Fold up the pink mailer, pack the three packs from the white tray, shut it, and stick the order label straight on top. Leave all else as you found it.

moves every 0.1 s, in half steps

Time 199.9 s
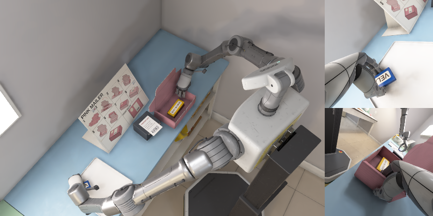C558 R537928540496600494451493413004t516537634i525558635m506557635r489556632e605820542 L399929394500600500548500412043t514479634i525420635m506420636r489420632e473826346

Rt494519493 Lt500499500i500501500m500501500r500505500
Rt494519493 Lt501489498i499505499m500502499r500502499
Rt493519493 Lt502478495i499510497m500504498r500503499
Rt493519493 Lt502473494i499513497m500506498r500504499
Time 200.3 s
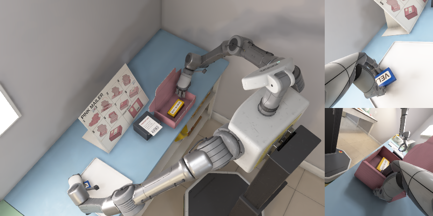C558 R537928540496600494451493413004t516537634i525558635m506557635r489556632e605820542 L399929394500600500548500412040t514478634i525422635m506421635r489422631e473826346

Rt493519493 Lt502475494r500503499
Rt493519493 Lt502474494i499514497m500508498r500504499
Rt493519493 Lt502475494i499515497
Rt493519493 Lt502475494r500503499
Rt493519493 Lt502475493
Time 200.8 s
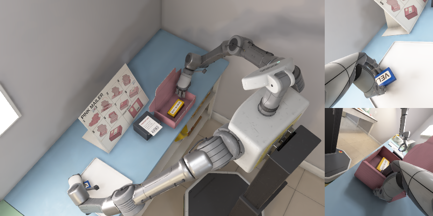C558 R537928540496600494451493413004t516537634i525558635m506557635r489556632e605820542 L399929394500600500548500412039t514477634i525422635m507422635r489422631e473826346

Rt493519493 L503492501t502475493
Rt493519493 L503472501t502475494
Rt493519493 L504448499t502475494r500502500
Rt493519493 L504420499500498500500t502475493
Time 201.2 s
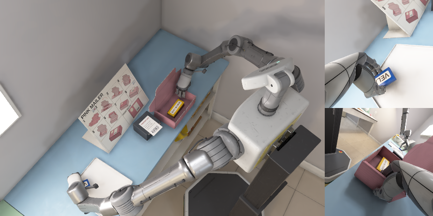C558 R537928540497600494451493413004t516537634i525558635m506557635r489556632e605820542 L399922394500600499548499412039t514477634i525422635m507421635r489423631e471821343

Rt493519493 L508402502502496499500t502475493
Rt493519493 L524400515502492499500t502475493
Rt493519493 L547416532502492499500t502475493r500503500
Rt493519493 L570446550500492500500t502475493
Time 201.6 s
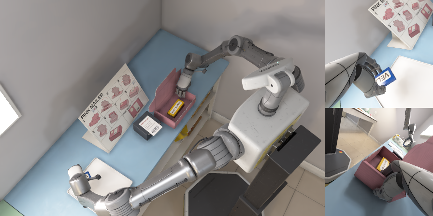C558 R537928540496600494451493413004t516537634i525558635m506557635r489556632e605820542 L405904399499600500553500415039t514477634i525422635m507421635r489423631e469801334

Rt493519493 L584472560502492499500t502475493
Rt493519493 L592488564502494499500t501475493
Rt493519493 L591494563502494499500t501475493
Rt493519493 L592496564500494500500t501475493
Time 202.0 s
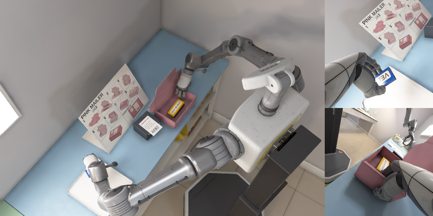C558 R537928540497600494451493413004t516537634i525558635m506557635r489556632e605820541 L423902412499600500557501418039t514477634i525422635m507421635r489423631e469794333

Rt493519493 L594496563499494498500t501475493e479482540
Rt493519493 L592494564499496498500t501475493
Rt493519493 L590494565501496497500t501475493
Rt493519493 L594498563501494497500t501475493m499509497
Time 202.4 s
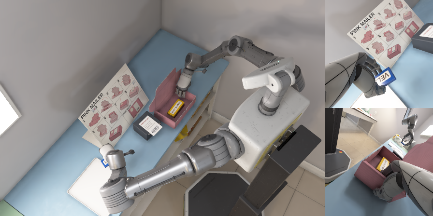C558 R537928540497600494451493413004t516537634i525558635m506557635r489556632e604820541 L442901426500600500561500421039t514477634i525422635m507421635r489423631e465791340

Rt493519493 L594496563500494500500t501475493
Rt493519493 L592496564500494500500t501475493e483526551
Rt494519493 L593496566500494500500t501475493e483532559
Rt493519493 L591494567500494500500t501475493e485538562
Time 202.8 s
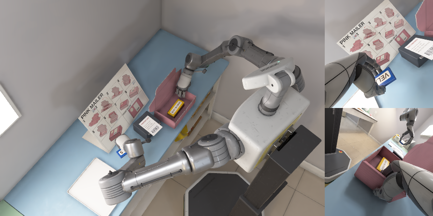C558 R537928540496600494451493413004t516537634i525558635m506557635r489556632e604820541 L460901439500600500565500424039t514477634i525422635m506422635r489423631e462796349

Rt493519493 L592494564498494501500t501475493e489544567
Rt493519493 L592496564500494500500t501475493e492548572
Rt493519493 L592496564500494500500t501475493e496552582
Rt493519493 L592496564500494500500t501475493e499552587
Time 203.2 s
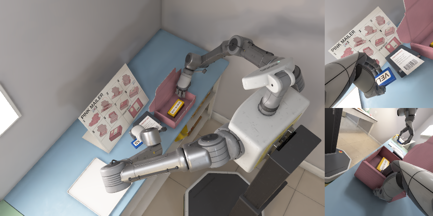C558 R537928540496600494451493413004t516537634i525558635m506557635r489556632e604820541 L479900453500600500568500427039t514477634i525422635m506422635r489423631e461806363

Rt494519493 L591496567500494500500t501475493i498515496e506556594
Rt493519493 L588498569500494500500t501475493e513558597
Rt493519493 L586498573500494500500t501475493e519558599
Rt493519493 L581502576500492500500t501475494m500508498e526554605
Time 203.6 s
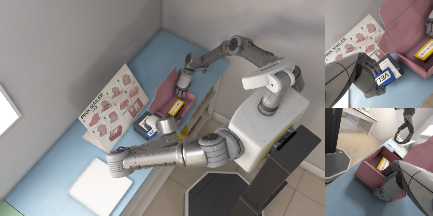C558 R537928540496600494451493413004t516537634i525558635m506557635r489556632e604820541 L497900468501600500572500430039t514477634i525422635m506422635r489423631e463818382

Rt493519493 L574504581500492500500t501475494e533550610
Rt493519493 L567506585498492501500t501475494e539546608
Rt494519493 L563506590500492500500t501474493e547542605
Rt494519493 L560508592500490500500t501474493e553536604
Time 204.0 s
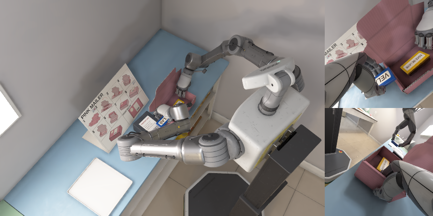C558 R537928541496600494451493413004t516537634i525558635m506557635r489556632e605820542 L510902486501600499576499435039t514477634i525423635m506422635r489424631e471827403

Rt494519493 L557508592501490502500t501474493e558530600
Rt494519493 L557508592501490502500t501474493e562526596
Rt494519493 L557508592503492501500t501474493e566524591
Rt494519493 L557508592503492501500t501474493e571520587
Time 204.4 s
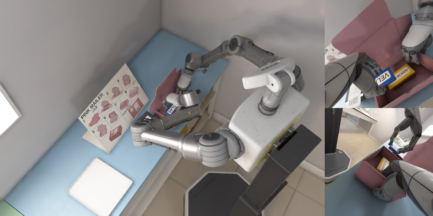C558 R538928541496600494451493413004t516537634i525558635m506557635r489556632e605820542 L522905506500600500580499440039t514477634i525423635m506422635r489424631e483833424

Rt494519493 L551508582500492500500t500474493e570514578
Rt494519493 L530502550t500474493e545506547
Rt494519493 L510498515503498501500t500474493e515502516
Rt494519493 Lt500474493
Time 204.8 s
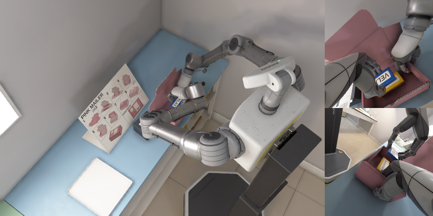C558 R538928541496600494451493413004t516537634i525558635m506557635r489556632e605820542 L528906516500600499582499443039t514477634i525423635m506422635r489424631e493835434

Rt494519493 Lt500474493
Rt494519493 Lt500474493
Rt494519493 Lt500474493
Rt494519493 L498500497t500474493i499514497
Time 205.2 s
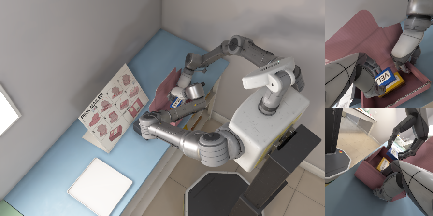C558 R538928541496600494451493413004t516537634i525558635m506557635r489556632e605820542 L527906515500600500582500443039t514477634i525423635m506422635r489424631e493835434

Rt494519493 L497502495t500474493
Rt494519493 Lt500474493
Rt494519493 Lt500474493
Rt494519493 L499498498t500474493
Rt494519493 Lt500474493
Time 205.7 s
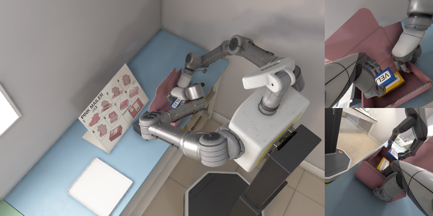C558 R538928541496600494451493413004t516537634i525558635m506557635r489556632e605820542 L527906515500600500582500443039t514477634i525423635m506422635r489424631e492835434

Rt494519493 L497512499t500474493
Rt494519493 L495546503t500474493
Rt494519493 L494566506500498500500t500474493
Rt494519493 L495560503t500474493e525522502
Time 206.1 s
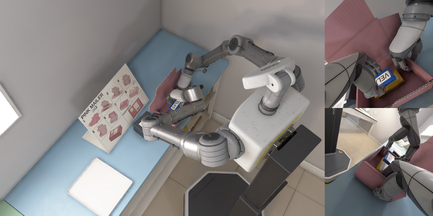C558 R538928541496600494451493413004t516537634i525558635m506557635r489556632e605820542 L526914516500600499583499444039t514477634i525423635m506422635r489424631e496839433

Rt494519493 L496542501t499474493e517512504
Rt494519493m500496498 L499530498t499474493
Rt494519493 L501520497t499474493
Rt494519493 Lt499474493
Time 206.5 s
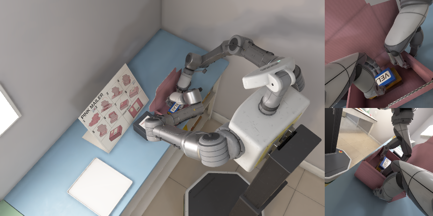C558 R538928541496600494451493413005t516537634i525558635m506557635r489556632e605820541 L525921517500600500583500444039t514477634i525423635m506422635r489423631e498841434

Rt494519493 Lt499474493
Rt494519493m500497498 Lt499474493
Rt494519493 Lt499474493
Rt494519493 Lt499485497i499508498m500504499r500501500
Rt494519493 Lt500499500i500501500m500501500r500501500
Rt494519493 Lt500501500i500499500m500499500r500499500
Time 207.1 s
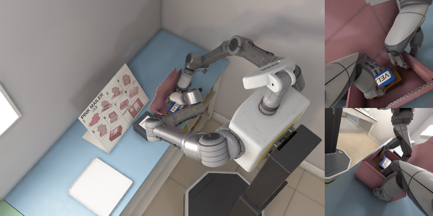C558 R538928541496600494451493413005t516537634i525558635m507557635r489556632e604820541 L525921517500600500583500444041t514479634i525422635m506422635r489423631e498841434

Rt494519493
Rt494519493 Lt500499500i500499500m500499500r500499500
Rt494519493 Lt500500499i500499500m500499500r500499500
Rt494519493 L501498497t500503500i500495500m500495500r500496500
Rt494519493 Lt499506500i500492500m500493500r500491500
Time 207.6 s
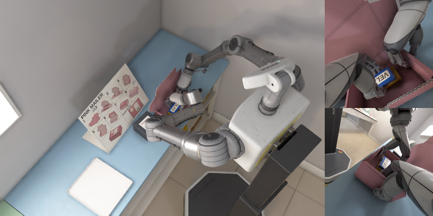C558 R538928541496600494451493413005t516537634i525558635m507558635r489556632e605820542 L525922517500600500583500444045t513481634i525419636m506419635r489420631e498842433

Rt494519493m500497499 Lt499505500i500494500m500495500r500493500
Rt494519493 Lt500502500i500498500
Rt494519493
Rt494519493 Lt500499500
Rt494519493
Rt494519493
Rt494519493
Rt494519493
Rt494519493 L501496497
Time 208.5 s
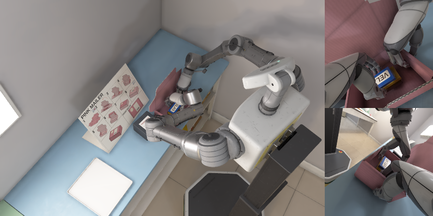C558 R538928541496600494451493413005t516537634i525558635m507558635r489556632e605820542 L525922517500600500583500444054t513485634i525414636m506414635r489413631e498842433

Rt494519493 L501494497
Rt494519493 L501484497
Rt494519493 L501466497
Rt494519493 L504442495e480476506
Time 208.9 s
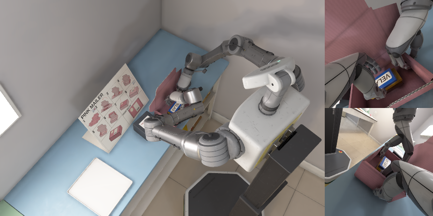C558 R538928541496600494451493413005t516537634i525558635m507558635r489556632e605820542 L526917517500600500583500444054t513484634i525414636m506414635r489413631e497841433

Rt494519493 L509422492e474468507
Rt494519493 L511428488e480472506
Rt494519493 L506458491
Rt494519493
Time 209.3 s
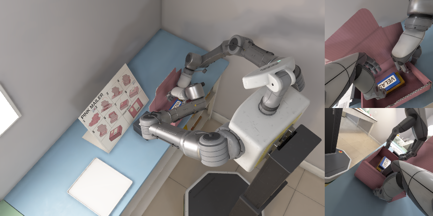C558 R538928541496600494451493413005t516537634i525558635m507558635r489556632e605820541 L527906515500600500583500444054t513484634i525414636m506414635r489413631e493836434

Rt494519493
Rt494519493
R501494497t494519493 L501496497
Rt494519493e497504499 Le498502504
Rt494519493e499504506 Le496508505
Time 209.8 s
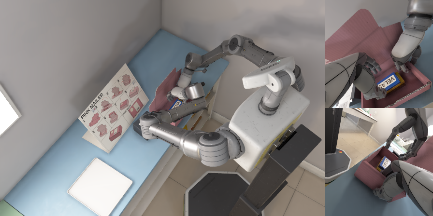C558 R538928541496600494451493413005t516537634i525558635m507558635r489556632e605819542 L527906516500600500583500444054t513484634i525414636m506414635r489413631e493836434

Rt494519493e501506509 Le493514504
Rt494519493e502506511 Le492516505
Rt494519493e503506512 Le492518505
Rt494519493e503506512 Le492522505
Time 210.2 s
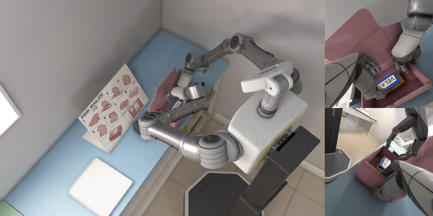C558 R538928541496600494451493413005t516537634i525558635m507558635r489556632e606819545 L527906516500600500583500444054t513484634i525414636m506414635r489413631e491839435

Rt494519493e503508512 Le492522505
Rt494519493e502508511 Le490522507
Rt494519493e501510509 Le493522507
Rt494519493e501510509 Le494520506
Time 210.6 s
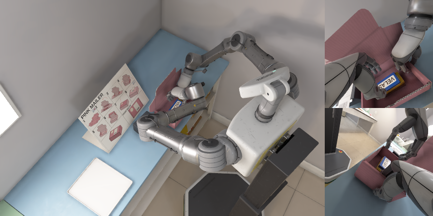C558 R538928541496600494451493413005t516537634i525558635m507558635r489556632e608820548 L527906516500600500583500444054t513484634i525414636m506414635r489413631e489844435

Rt494519493e501510504 Le494516506
R501498497t494519493e499512503 Le496514505
Rt494519493e496510501 L501500497
Rt494519493
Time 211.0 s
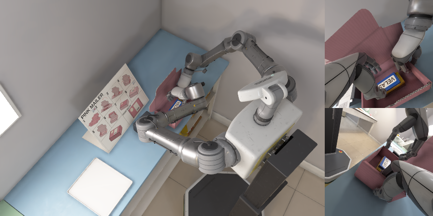C558 R538928541496600494451493413005t516537634i525558635m507558635r489556632e609821550 L527906516500600500583500444054t513484634i525414636m506414635r489413631e488847436

Rt494519493
Rt494519493
Rt494519493
Rt494519493
Rt494519493 L499498498
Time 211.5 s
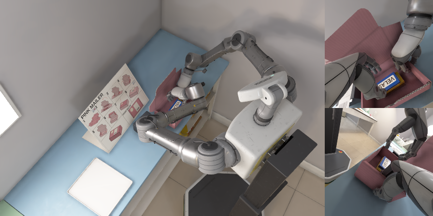C558 R538928541496600494451493413005t516537634i525558635m507558635r489556632e609820550 L527906516500600500583500444054t513484634i525414636m506414635r489413631e488847436

R499498498t494519493 L497498499 B499500500
R498498501t494519493 L497498502 B497499501
R495496503t494519493 L495498503 B495498502
R493496507t494519493 L493498507500502500500 B493497503
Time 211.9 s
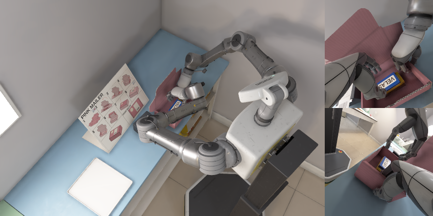C558 R538928541496600494451493413005t516537634i525558635m507558635r489556632e609821549 L527906516500600500583500444054t513484634i525414636m506414635r489413631e489847435

R492496510500502500500t494519493 L489498509 B491496504
R490498511t494519493 L486498512501502502500 B489495505
R488496515502502499500t494519493 L484496515501502502500 B488495505
R487496516502502499500t494519493 L483498518500502500500 B487495506
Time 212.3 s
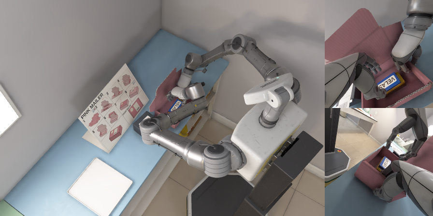C558 R538928541497600494451493413005t516537634i525558635m507558635r489556632e609822546 L527906516500600499583500444054t513484634i525414636m506414635r489413631e493846433

R483496518500504500500t494519493i497489495 L483498518502504499500 B486494506
R482498516t494519493 L481498519 B485494507
R485498517501504502500t494519493 L481496519e498486508 B485494506
R487496516t494519494 L483496518500502500500 B485494506
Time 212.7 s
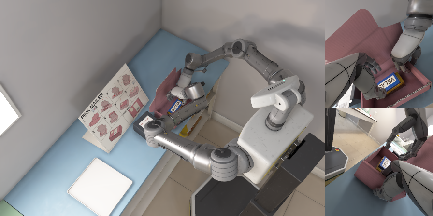C558 R538928541496600493451492413004t516537634i524558635m507558635r489556632e610825541 L527906516500600500583500444054t513484634i525414636m506414635r489413631e498844429

R485496517t494519493 L482498516500504500500 B486494506
R487498516502502499500t494519493 L484498515 B487494506
R487498513t494519493 L483498514 B488495505
R489496512500502500500t494519493 L487498513 B489496505
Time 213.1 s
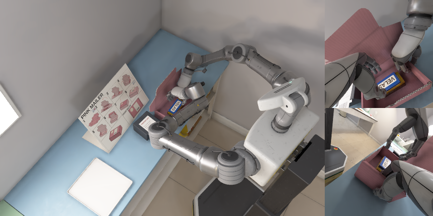C558 R538928541497600494451493413004t516537634i524558635m507558635r489556632e610828536 L527906516500600499583499444054t513484634i525414636m506414635r489413631e503842425

R491496508500502500500t494519493 L489498509501502502500 B491497504
R493496504t494519493 L492498505 B493497503
R497496502t494519493 L495498503 B496498502
R500498500t494519493 L498498501
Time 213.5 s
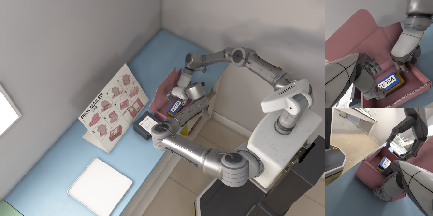C558 R538928541497600494451493413004t516537634i524558635m507558635r489556632e610831533 L527906516499600500583500444054t513484634i525414636m506414635r489413631e506842424

Rt494519493r500497499
Rt494518493
Rt494519494i499489496
Rt494519493
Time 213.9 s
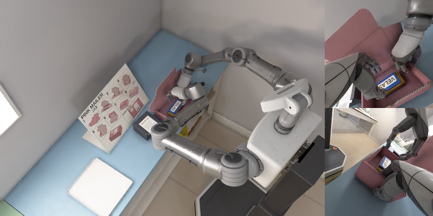C558 R538928541497600494451493413005t516537634i525558635m507558635r489556632e610831533 L527906516500600500583500444054t513484634i525414636m506414635r489413631e506842424

Rt494519493
Rt494519493i498490496
Rt494519493
Rt494519493
Rt494519493r500496499
Rt494519493
Rt494519493 L500484493502500503500t500498500i500503500m500503500r500502500
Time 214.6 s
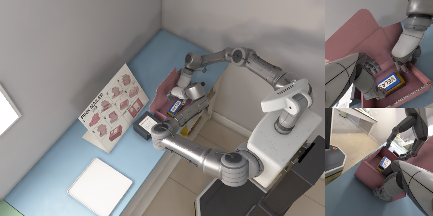C558 R538928541497600494451493413005t516537634i525558635m507558635r488556632e610831533 L527906516499600500583500444054t513484634i525414636m506414635r489413631e506842424

Rt494519493 L499446479510500515500t501494500i500506500m500506500r500506500
Rt494519493 L497408466518500524500t501491500i500509500m500509500r500509500e471470485
Rt494519493 L497392462521500529500t502490500i500505500m500505500r500510500e469460485
Rt494519493 L497390462520500530500t501497500i500506500m500505500r500505500e472458490
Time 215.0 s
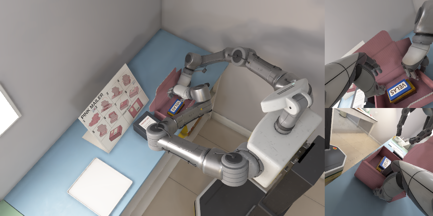C558 R538928541497600494451493413005t516537634i525558635m507558635r488555632e610831533 L526887510482598513581522445036t514475634i525422636m506422635r489423631e501837421

Rt494519493 L495390463520500530500t500498500i500504500m500504500r500504500e476458492
Rt494519493 L488394470517500527500i500502500m500501500e476454492
Rt494519493 L466402489513500520500t501489498i499506499m500503499e475446490
Rt494519493 L444416510507500514500t500499500i500501500m500501500
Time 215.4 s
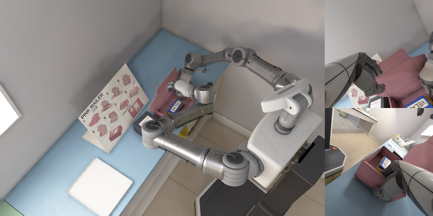C558 R538928541497600494451493413005t516537634i525558635m507558635r488555632e610831533 L520866507466591524575541449026t515470633i525428635m506426635r489426631e495827419

Rt494519493 L426440536499500503500t500498500i500502500
Rt494519493 L419468548495500492500t499503501i500498500
Rt494519493 L434502541491500487500e491480494
Rt494519493r500496498 L455530527490500485500e498498497
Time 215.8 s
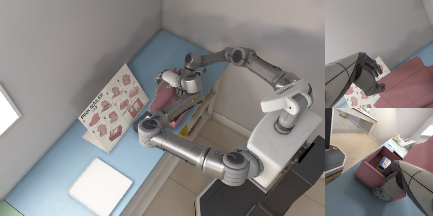C558 R538928541497600494451493413005t516537634i525558635m507558635r488555632e610831533 L506863516471594519578534447029t515472634i525427635m506426635r489426631e492820417

Rt494519494 L475546516490500485500e504510502
Rt494519494 L487544506494500487500
Rt494519493 L496528501497500492500
Rt494519493
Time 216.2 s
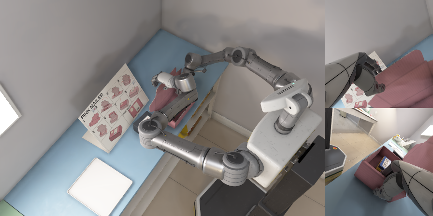C558 R538928541497600494451493413005t516537634i525558635m507558635r488555632e610831533 L503871517479597515580526446029t515472634i525427635m506426635r489426631e493822417

Rt494519493
Rt494519493
Rt494519493
Rt494519493 Lt500499500m500501500
Rt494519493 Lt501496500i500503500m500504500r500504500
Rt494519493 Lt501495500i500504500m500505500r500505500
Rt494519493 Lm500505500r500505500
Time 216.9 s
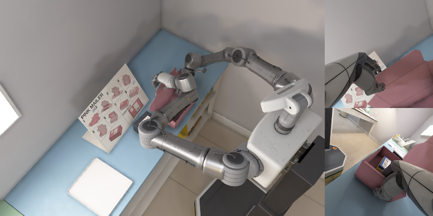C558 R538928541497600494451493413005t516537634i525558635m507558635r488555632e610831533 L503871517479597515580526446023t515469634i525429635m506430635r489429631e493822417

Rt494519493 Lt501496500i500504500m500505500r500505500
Rt494519493 Li500504500m500505500r500505500
Rt494519493 Lt501497500i500504500m500505500r500505500
Rt494519493 Lt501497500i500504500m500505500r500505500
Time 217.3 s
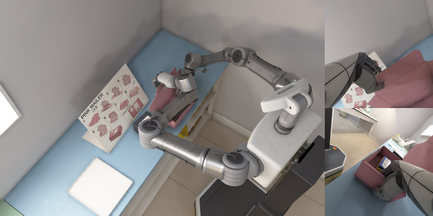C558 R538928541497600494451493413005t516537634i525558635m507558635r488555632e610831533 L503871517479597515580526446014t516465634i525434635m506436636r489435631e493822417

Rt494519493 Lt501496500i500504500m500505500r500505500
Rt494519493 Li500504500m500505499r500505500
Rt494519493r501495498 Lt501497500i500504500m500506499r500505500
Rt494519493 Lt501497500i500504500m500505500r500505500
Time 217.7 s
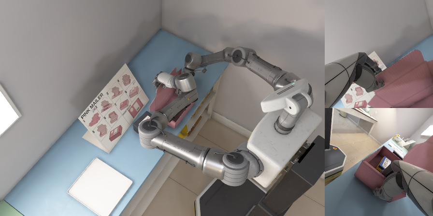C558 R538928541497600494451493413005t516537634i525558635m507558635r488555632e610831533 L503871517479597515580526446004t517461634i525439635m506442635r489441631e493822417

Rt494519493 Lt501496500i500505500
Rt494519493 Lt500501500i500505500m500499500r500501500
Rt494519493 Lt500498499i500501499m500501499r500502499
Rt494519493 Lt501490497i499503498m500504498r500503499
